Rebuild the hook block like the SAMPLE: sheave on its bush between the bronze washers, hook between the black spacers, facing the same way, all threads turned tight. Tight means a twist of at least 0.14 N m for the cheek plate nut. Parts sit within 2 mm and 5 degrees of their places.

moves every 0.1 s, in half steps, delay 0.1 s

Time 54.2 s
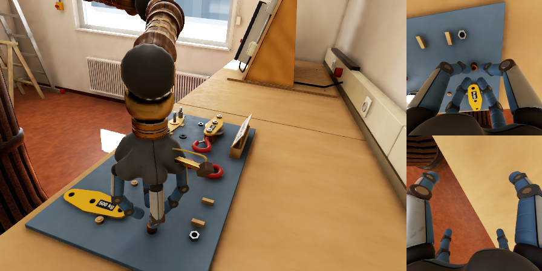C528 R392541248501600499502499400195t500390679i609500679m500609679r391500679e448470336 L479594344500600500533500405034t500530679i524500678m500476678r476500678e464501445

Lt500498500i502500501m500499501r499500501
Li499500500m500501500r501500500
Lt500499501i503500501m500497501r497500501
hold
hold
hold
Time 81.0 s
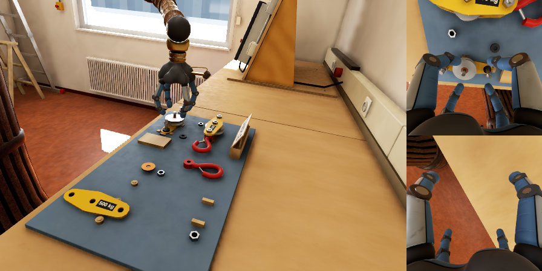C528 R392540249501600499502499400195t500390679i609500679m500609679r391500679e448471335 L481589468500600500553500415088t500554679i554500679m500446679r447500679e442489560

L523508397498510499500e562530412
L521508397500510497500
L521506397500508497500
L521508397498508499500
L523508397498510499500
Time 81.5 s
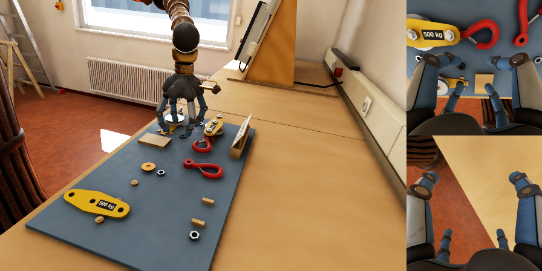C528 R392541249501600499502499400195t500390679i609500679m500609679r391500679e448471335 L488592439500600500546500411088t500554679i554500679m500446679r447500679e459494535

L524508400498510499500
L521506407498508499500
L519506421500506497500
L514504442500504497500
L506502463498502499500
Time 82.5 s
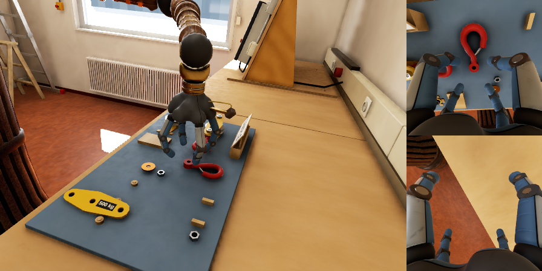C528 R392541249501600499502499400195t500390679i609500679m500609679r391500679e448470335 L496595407500600501537500407088t500554679i554500679m500446679r447500679e469498504

hold
hold
L499498504
hold
hold
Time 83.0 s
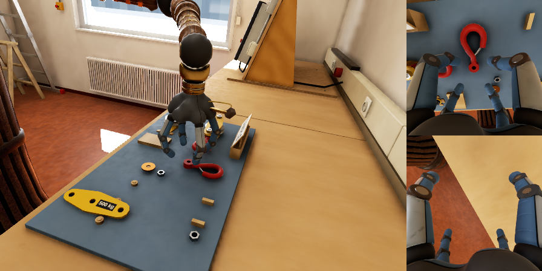C528 R392541248501600499502499400195t500390679i609500679m500609679r391500679e448471335 L496595407500600500537500407088t500554679i554500679m500446679r447500679e469498505

hold
L498516503500498500500t500497500i497500500m500503500r503500500
L498532503t500491500i492500500m500508500r509500500
L497538500498498499500t500488500i488500500m500512500r512500500
L497536500t500488500i488500500m500512500r512500500
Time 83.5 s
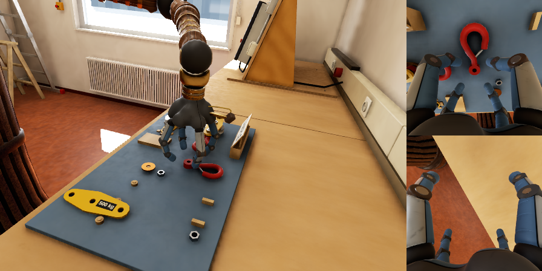C528 R392541248501600499502499400195t500390679i609500679m500609679r391500679e448471335 L496600407500600500538500408078t500548679i550500679m500451679r451500679e469500504

L498528503t500488500i488500500m500512500r513500500
L498516503t500489500i488500500m500512500r511500500
L496506502t500495498i493500497m500508497r508500497
Lt500498500i499500500m500502500r502500500
Lt500499500i499500500m500501500r501500500
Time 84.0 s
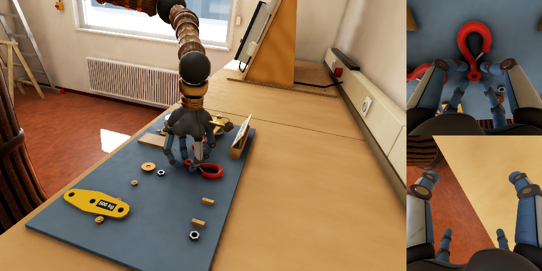C528 R392541248501600499502499400195t500390679i609500679m500609679r391500679e448471335 L496605407500600500539500408046t500533678i534500678m500467678r467500678e469504504

Lt500492498i490500497m500510497r510500497
Lt500498500i499500500m500501500r502500500
Lt500498499i498500499m500502499r503500499
Lt500501501i503500502m500497502r498500502
Lt500497501i499500502m500502502r502500502
Lr502500501
Lt500496500i496500500m500504500r505500500
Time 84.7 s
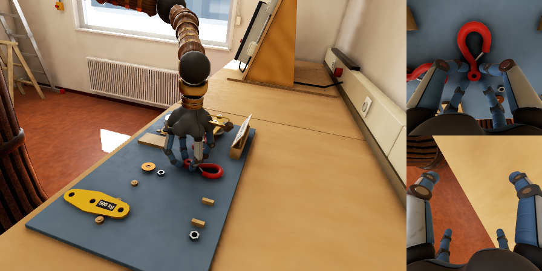C528 R392541248501600499502499400195t500390679i609500679m500609679r391500679e448471335 L496605407500600500539500408040t500529678i532500678m500469678r471500679e469504504

Lt500495500i495500500m500506500r506500500
Lt500495500i495500500m500506500
Lt500496500i495500500m500505500r505500500
Lt500501500i495500500m500506500r506500500
Li494500500m500501499r501500499
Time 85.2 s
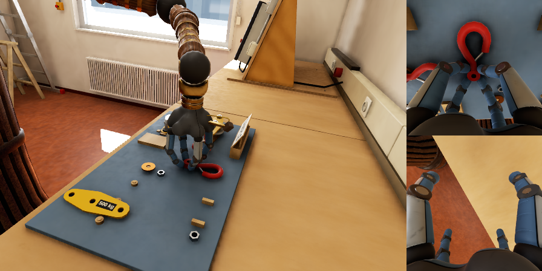C528 R392541248501600499502499400195t500390679i609500679m500609679r391500679e448471335 L496605407500600500539500408028t500523679i526500679m500475680r477500680e469504504

Lt500493497i492500496m500510495r509500495
Lt500484492i480500489m500521488r521500488
L499500502t500479489i473500482m500529482r529500482
Lt500484492i478500487m500524486r524500486
Lt500485492
Li479500488m500523487r523500487
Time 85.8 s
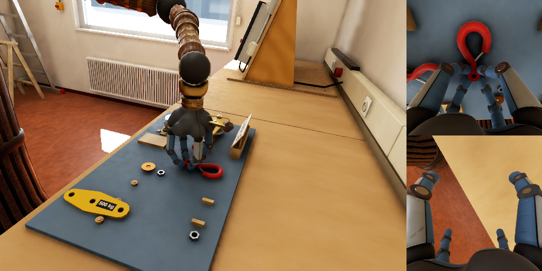C528 R392541248501600499502499400195t500390679i609500679m500609679r391500679e448471335 L496606407500600500539500408025t500522678i523500678m500478679r479500679e469504503

hold
hold
L498488503
L498474503
L498454503
L497440505500502500500t500483491i477500487m500524487r524499486
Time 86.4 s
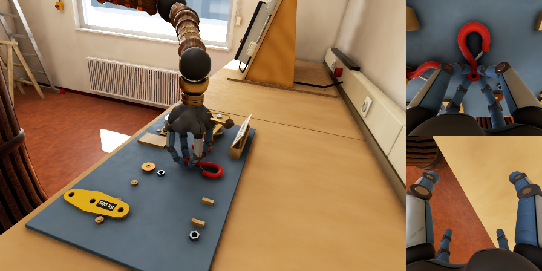C528 R392541248501600499502499400195t500390679i609500679m500609679r391500679e448471335 L496602407500600500539500408025t500523679i523500679m500478678r479500679e469503504

L493436517498512499500t500480489i474499484m499526485r526499484
L487446530498522499500t500478487i471499482m499529482r529499482e494482537
L484468540497528498500t500477486i470499480m499530481r530500481e491492540
L480488542496530499500e489494544
L479496544496532499500
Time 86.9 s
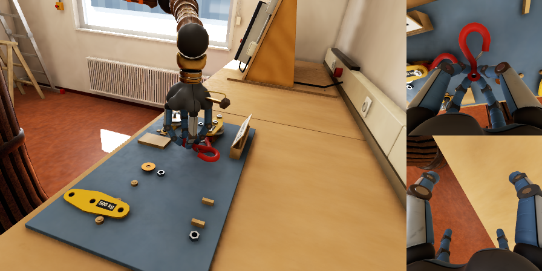C528 R392541248501600500502499400195t500390679i609500679m500609679r391500679e448470335 L493590413500600498522498402024t500522679i523500679m501478678r479500678e468496512

L480496542497532498500
L480496542497532498500
L480496542497532498500
L481496545496532499500
L481496545496532499500
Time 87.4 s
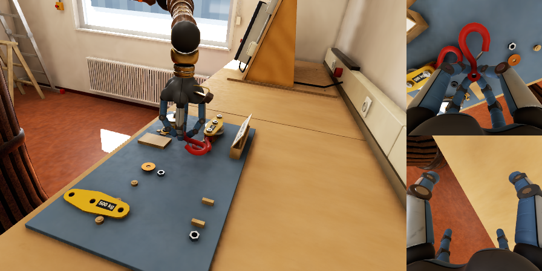C528 R392541248501600500502499400195t500390679i609500679m500609679r391500679e448470335 L488590425501600495491496401024t500522679i523500679m500478678r479500678e464494525

L480496542497532498500
L479494541497532498500
L480494542497530500500
L482496543497530500500
L480496542496532499500
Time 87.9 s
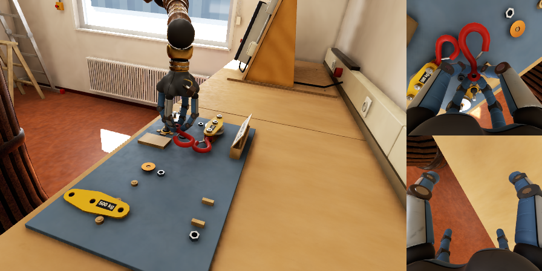C528 R392541249501600499502499400195t500390679i609500679m500609679r391500679e448470335 L483589436499600493461493408024t500522679i523500679m500478678r479500678e458492537

L480496542496532499500i470499481m499529483
L480496542496532499500
L480494542496532499500
L481494541496530499500t500476485m499529482r529499482
L481496541496530499500
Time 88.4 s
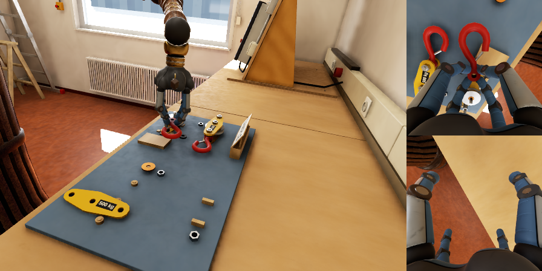C528 R392541249501600499502499400195t500390679i609500679m500609679r391500679e448470335 L478589448498600490435491425024t500522679i523500679m500478678r479500678e451489549

L480496542496532499500
L480496542496532499500
L480496539496530499500
L483496535496526499500
L487496525497520500500
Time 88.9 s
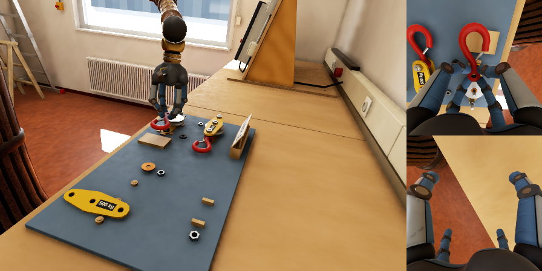C528 R392541249501600499502499400195t500390679i609500679m500609679r391500679e448470335 L474589459496599488415490448024t500522679i523500679m500478678r479500678e443487559

L490496518498514499500
L494496508
L496496502499502502500
hold
hold
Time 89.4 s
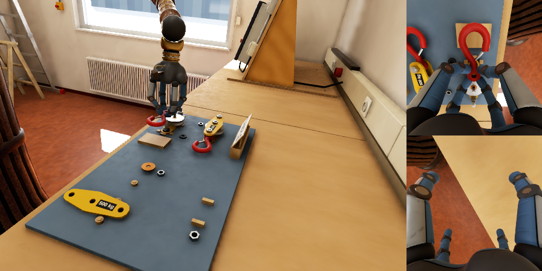C528 R392541249501600499502499400195t500390679i609500679m500609679r391500679e448470335 L472589462495599488411490456024t500522679i523500679m500478678r479500678e439486563

hold
hold
L498506499499498502500
L498514496498498503500
L498514496498498503500e505526493
L497510498
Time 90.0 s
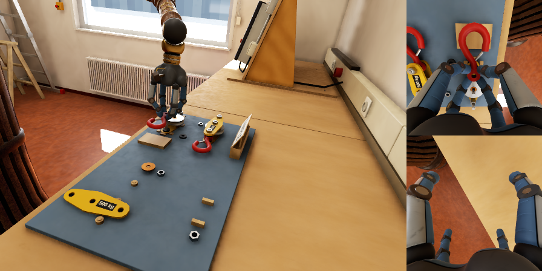C528 R392541249501600499502499400195t500390679i609500679m500609679r391500679e448470335 L472591461493599488412488455024t500522679i523500679m500478678r479500678e440488562

L497508500
L497508500
hold
hold
Lt501476484i470498481m499529483
